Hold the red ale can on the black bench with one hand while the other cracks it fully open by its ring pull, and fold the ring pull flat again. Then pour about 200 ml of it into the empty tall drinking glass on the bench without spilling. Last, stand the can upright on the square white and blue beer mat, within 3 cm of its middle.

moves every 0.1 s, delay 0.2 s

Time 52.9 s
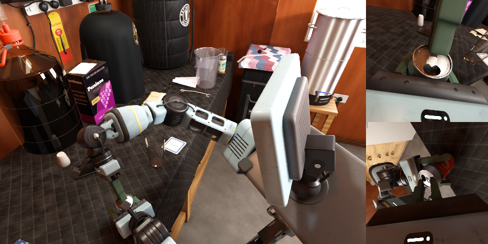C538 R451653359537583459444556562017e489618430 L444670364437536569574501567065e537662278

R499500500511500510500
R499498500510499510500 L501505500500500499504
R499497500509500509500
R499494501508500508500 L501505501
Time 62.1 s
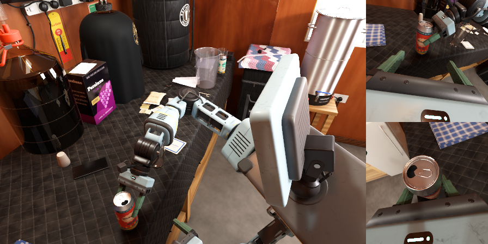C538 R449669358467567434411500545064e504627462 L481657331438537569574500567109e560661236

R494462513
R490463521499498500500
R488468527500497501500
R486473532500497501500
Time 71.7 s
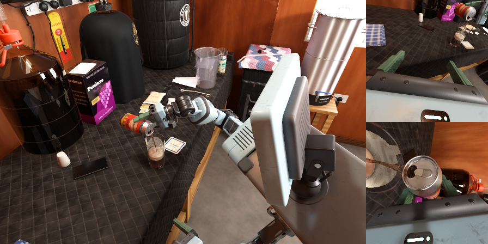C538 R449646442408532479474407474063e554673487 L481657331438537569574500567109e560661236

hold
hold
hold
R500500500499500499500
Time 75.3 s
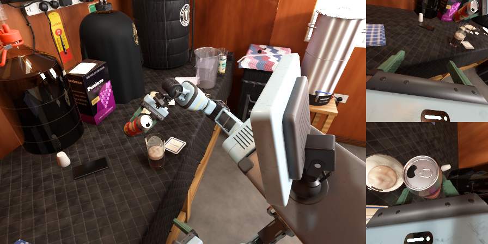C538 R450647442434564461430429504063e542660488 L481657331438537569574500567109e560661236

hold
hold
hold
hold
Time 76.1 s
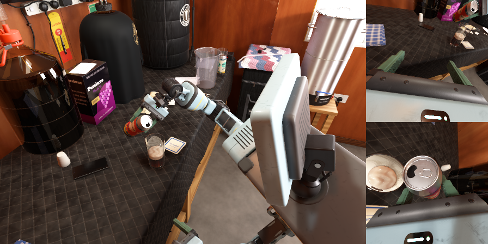C538 R450647442434564461430429504063e542660488 L481657331438537569574500567109e560661236

hold
hold
hold
hold
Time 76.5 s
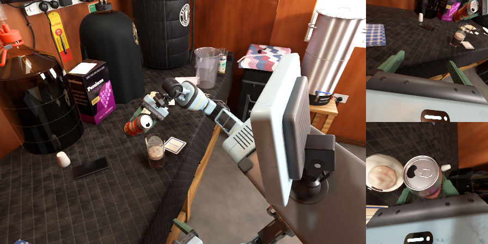C538 R450647442434564461430429504063e542660488 L481657331438537569574500567109e560661236

hold
hold
hold
hold
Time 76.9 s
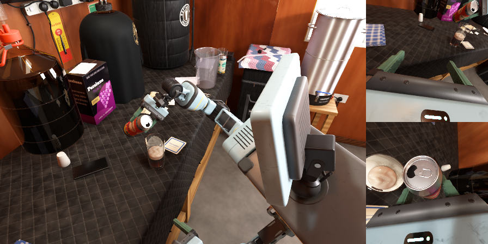C538 R450647442434564461430429504063e542660488 L481657331438537569574500567109e560661236

hold
hold
hold
hold
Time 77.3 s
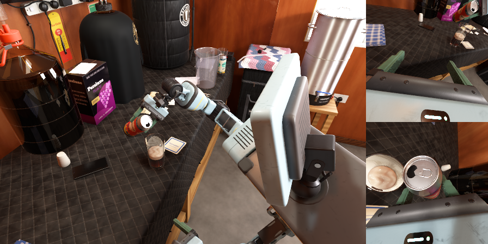C538 R450647442434564461430429504063e542660488 L481657331438537569574500567109e560661236

hold
hold
hold
hold
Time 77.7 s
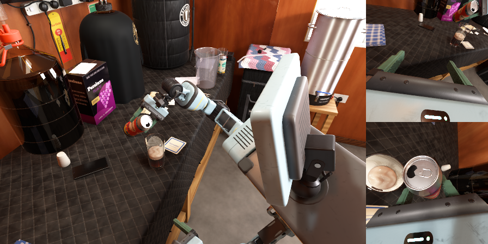C538 R450647442434564461430429504063e542660488 L481657331438537569574500567109e560661236

hold
hold
hold
hold
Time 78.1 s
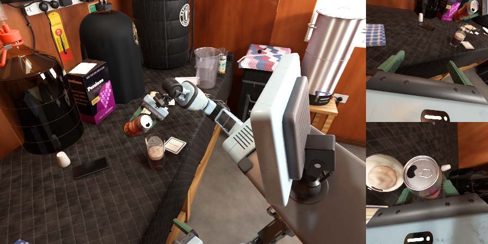C538 R450647442434564461430429504063e542660488 L481657331438537569574500567109e560661236

hold
hold
hold
hold
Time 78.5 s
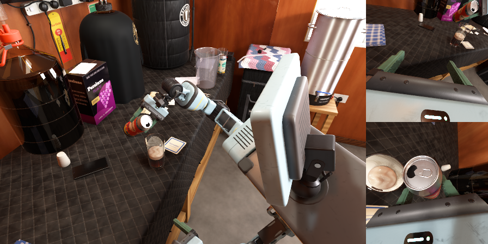C538 R450647442434564461430429504063e542660488 L481657331438537569574500567109e560661236

hold
hold
hold
hold
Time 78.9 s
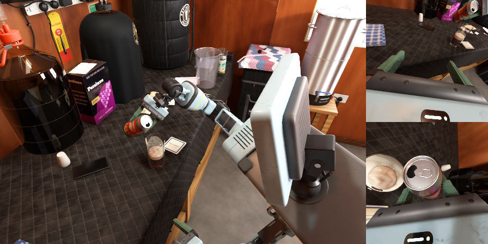C538 R450647442434564461430429504063e542660488 L481657331438537569574500567109e560661236

hold
hold
hold
hold
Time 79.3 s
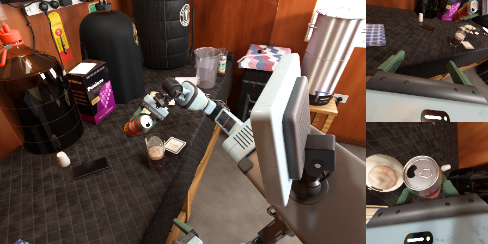C538 R450647442434564461430429504063e542660488 L481657331438537569574500567109e560661236

hold
hold
hold
hold
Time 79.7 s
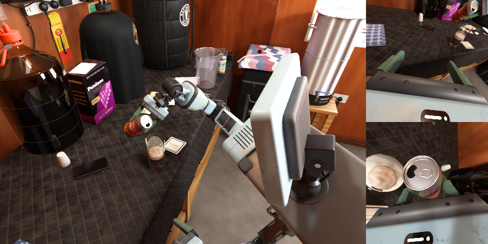C538 R450647442434564461430429504063e542660488 L481657331438537569574500567109e560661236

hold
hold
hold
hold
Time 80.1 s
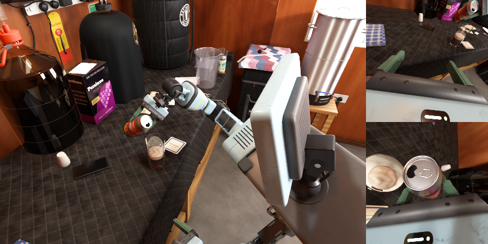C538 R450647442434564461430429504063e542660488 L481657331438537569574500567109e560661236

hold
hold
hold
hold
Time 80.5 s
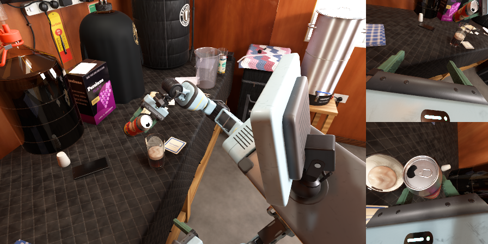C538 R450647442434564461430429504063e542660488 L481657331438537569574500567109e560661236

hold
hold
hold
hold
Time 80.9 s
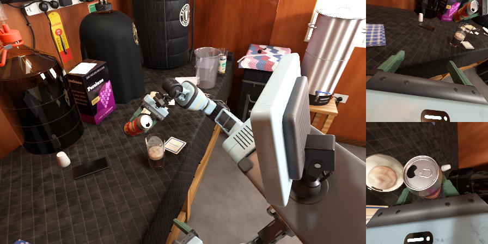C538 R450647442434564461430429504063e542660488 L481657331438537569574500567109e560661236

hold
hold
hold
hold
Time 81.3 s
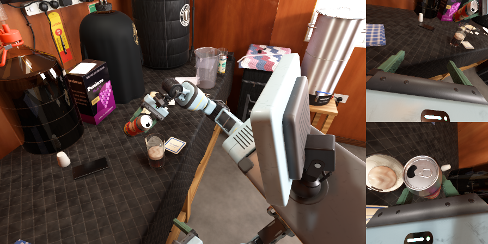C538 R450647442434564461430429504063e542660488 L481657331438537569574500567109e560661236

hold
hold
hold
hold
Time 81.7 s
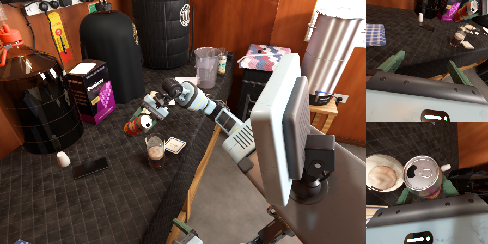C538 R450647442434564461430429504063e542660488 L481657331438537569574500567109e560661236

hold
hold
hold
hold
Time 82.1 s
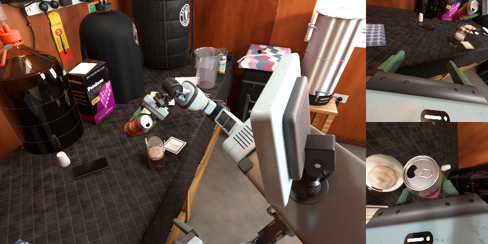C538 R450647442434564461430429504063e542660488 L481657331438537569574500567109e560661236

hold
hold
hold
hold
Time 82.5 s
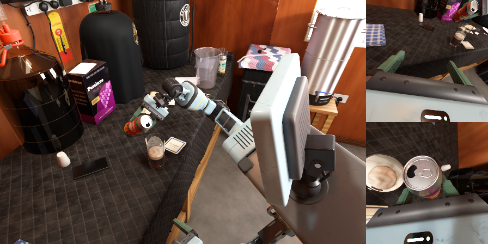C538 R450647442434564461430429504063e542660488 L481657331438537569574500567109e560661236

hold
hold
hold
hold
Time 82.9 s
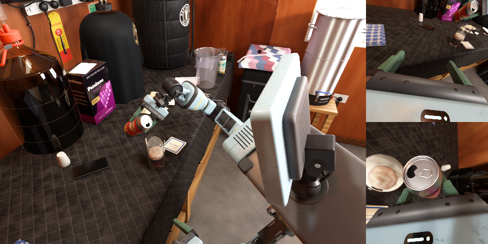C538 R450647442434564461430429504063e542660488 L481657331438537569574500567109e560661236

hold
hold
hold
hold
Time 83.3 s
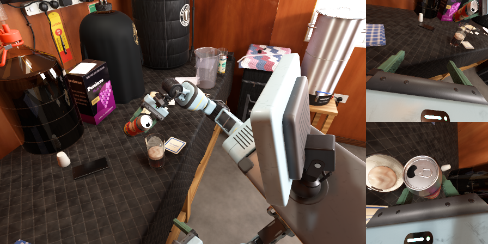C538 R450647442434564461430429504063e542660488 L481657331438537569574500567109e560661236

hold
hold
hold
hold
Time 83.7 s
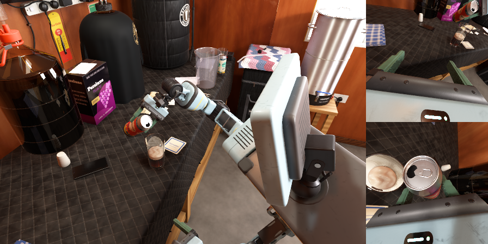C538 R450647442434564461430429504063e542660488 L481657331438537569574500567109e560661236

hold
hold
hold
hold
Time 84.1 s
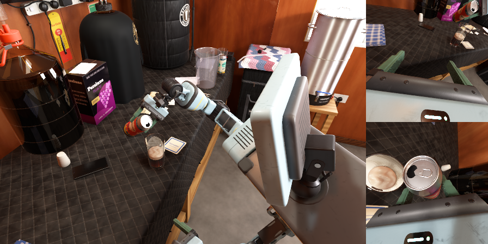C538 R450647442434564461430429504063e542660488 L481657331438537569574500567109e560661236

hold
hold
hold
hold
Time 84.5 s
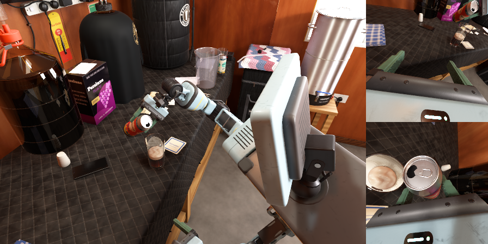C538 R450647442434564461430429504063e542660488 L481657331438537569574500567109e560661236

hold
R500500500502500502500
R500501500503500505500
R499503501505500508500
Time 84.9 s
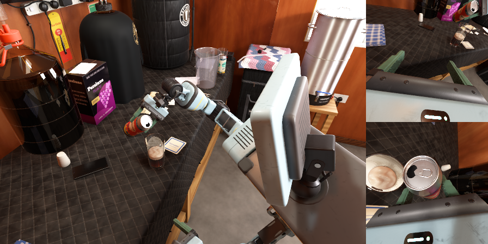C538 R450647442433564461430429504063e542660488 L481657331438537569574500567109e560661236

R499504501507500511500
R499504501508500512500
R499503501509500513500
R499501501509500514500e515511501
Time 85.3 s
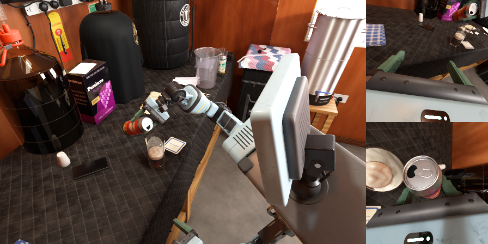C538 R450648442425558467440420497063e544663488 L481657331438537569574500567109e560661236

R499499500509500513500
R500497500508500512500
R500496500507500512500
R500497500506500511500
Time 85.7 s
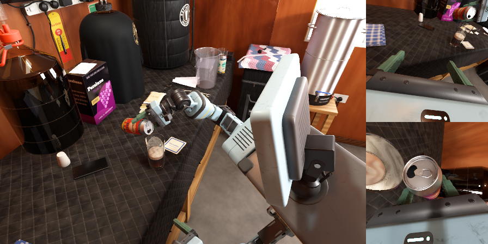C538 R449648442415546474456411486063e550668488 L481657331438537569574500567109e560661236

R501497500506500508500
R501496499505500506500
R501497499503500505500
R501497500502500504500
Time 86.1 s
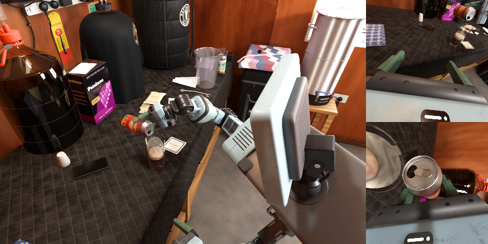C538 R449647442409536478469408477063e553671487 L481657331438537569574500567109e560661236

R500498500502500503500
R500499500501500502500
hold
hold
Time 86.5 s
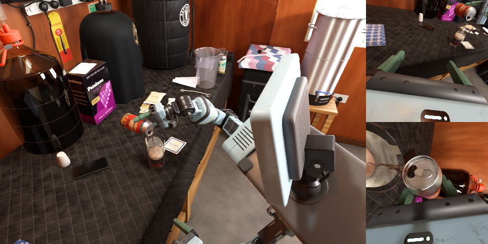C538 R450646442408532479474407474063e554673487 L481657331438537569574500567109e560661236

hold
R500499500
hold
hold
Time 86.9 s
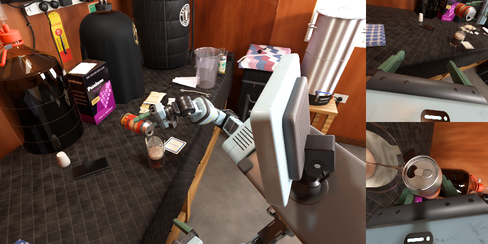C538 R450646442407531479474407474063e555673487 L481657331438537569574500567109e560661236

hold
R500500500501500501500
hold
hold
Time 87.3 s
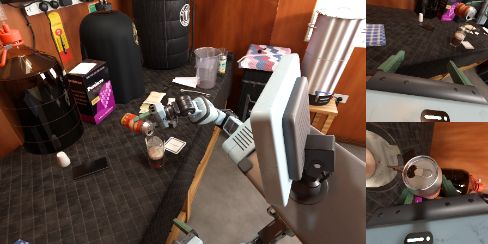C538 R450646442407531479474407474063e555673487 L481657331438537569574500567109e560661236

hold
R500499500
hold
hold
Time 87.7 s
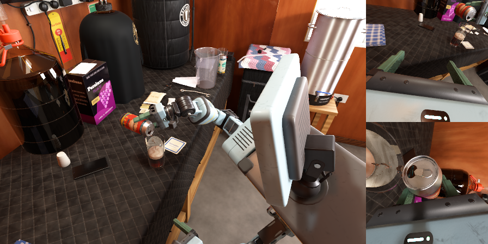C538 R450646442407531479475407473063e555673487 L481657331438537569574500567109e560661236

hold
hold
hold
hold
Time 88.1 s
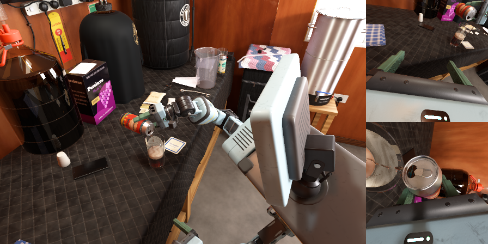C538 R450646442407531479475407473063e555673487 L481657331438537569574500567109e560661236

hold
hold
hold
hold
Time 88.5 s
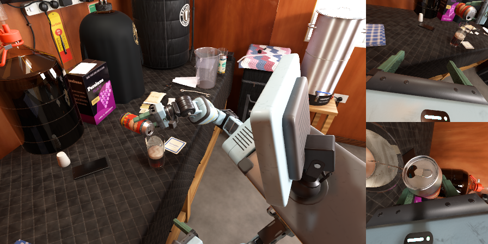C538 R450646442407531479475407473063e555673487 L481657331438537569574500567109e560661236

R500500500500500501500
hold
R501499500501500501500
hold
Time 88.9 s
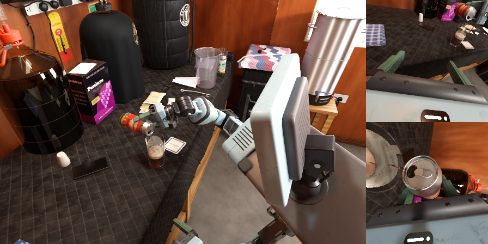C538 R450646442407530479476407473063e555673487 L481657331438537569574500567109e560661236

R500500500
hold
hold
hold
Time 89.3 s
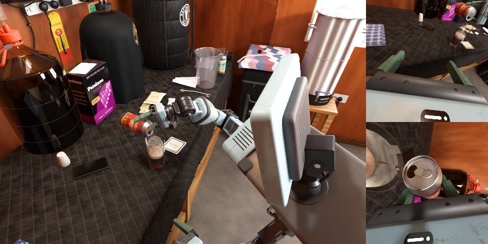C538 R450646442407530479476407473063e555673487 L481657331438537569574500567109e560661236

hold
hold
hold
hold
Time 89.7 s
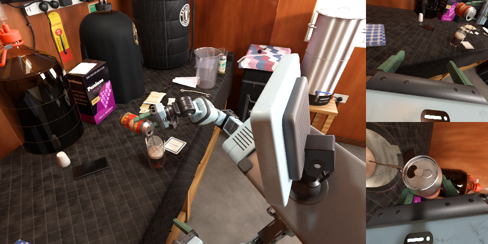C538 R450646442407530479476407473063e555673487 L481657331438537569574500567109e560661236

R500499500501500501500
hold
hold
hold
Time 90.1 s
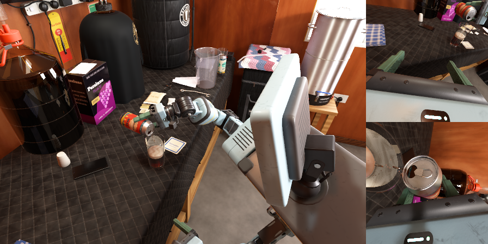C538 R450645442407529479477407472063e555673487 L481657331438537569574500567109e560661236

hold
hold
hold
hold
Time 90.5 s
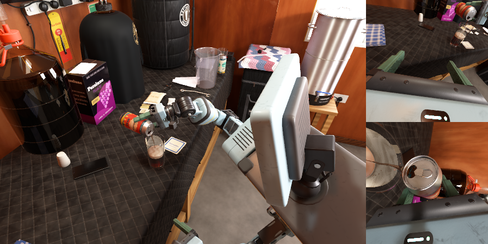C538 R450646442407529479477407472063e555673487 L481657331438537569574500567109e560661236

hold
R500499500500500501500
hold
hold
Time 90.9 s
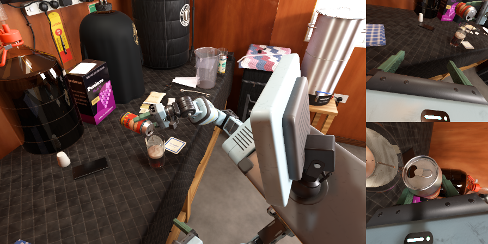C538 R450646442407529479477407472063e555673487 L481657331438537569574500567109e560661236

hold
hold
hold
hold
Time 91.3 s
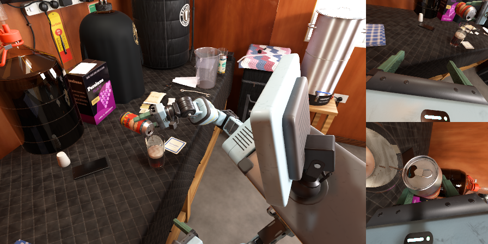C538 R450645442406529479478407472063e555674487 L481657331438537569574500567109e560661236

hold
R500502500498500497500
R500504500497500495500
R499504500496500494500
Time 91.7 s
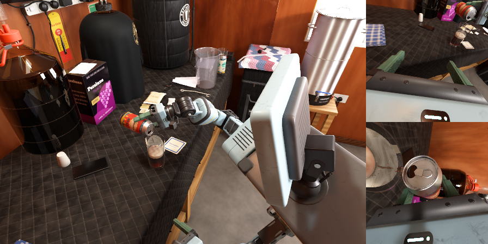C538 R450645442407529479477407472063e555674487 L481657331438537569574500567109e560661236

R499504500495500492500
R499504501493500490500
R500504501492500488500
R500503500492500488500
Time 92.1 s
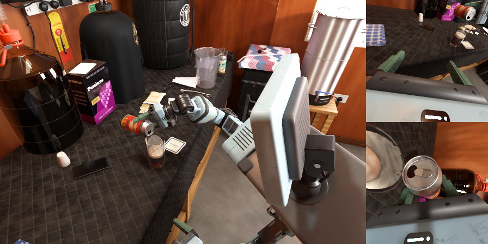C538 R449647442410538477467408479063e553672487 L481657331438537569574500567109e560661236

R500501500492500488500
R500500500492500488500
R501500499493500488500
R501498499492500488500
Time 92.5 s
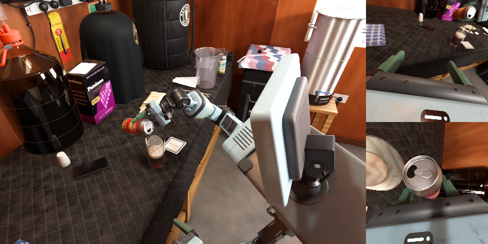C538 R449648442418550471450414490063e549668488 L481657331438537569574500567109e560661236

R501497499491500488500
R501496499492500488500
R501495499493500489500
R501497500496500493500
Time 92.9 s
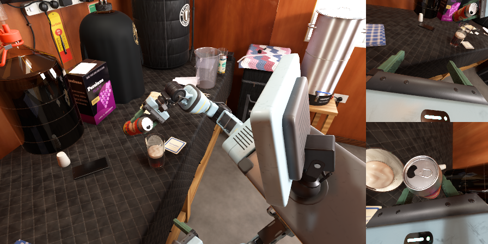C538 R450648442429560464435424500063e544663488 L481657331438537569574500567109e560661236

hold
hold
hold
hold
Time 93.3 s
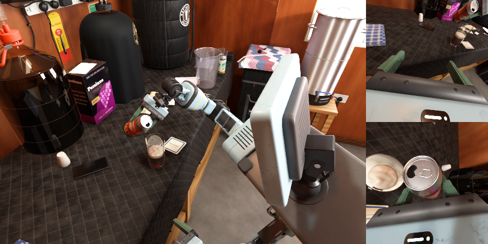C538 R450647442434564461429430504063e541660488 L481657331438537569574500567109e560661236

hold
hold
hold
hold
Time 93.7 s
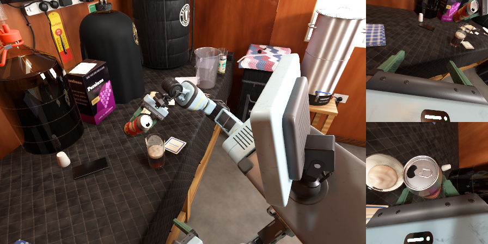C538 R450647442434564461429430504063e541660488 L481657331438537569574500567109e560661236

hold
hold
hold
hold
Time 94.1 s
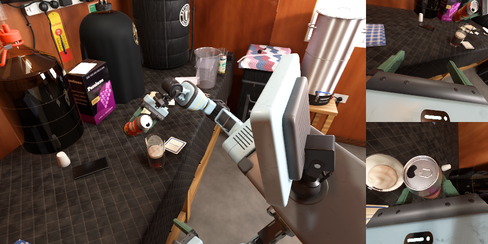C538 R450647442434564461429430504063e541660488 L481657331438537569574500567109e560661236

hold
hold
hold
hold
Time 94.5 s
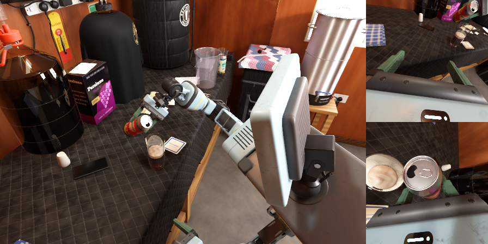C538 R450647442434564461429430504063e541660488 L481657331438537569574500567109e560661236

hold
hold
hold
hold
